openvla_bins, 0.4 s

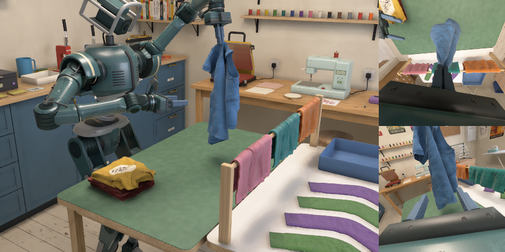R -40 -103 1569, 83 -8 55, 55 27 -79, 70. L 131 -354 1635, 13 99 8, 81 -15 56, 2. Base. Camera 1534, 0 -94 -33

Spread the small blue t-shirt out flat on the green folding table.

128 128 128 128 128 128 162 128 128 128 128 128 128 1 128 128 128
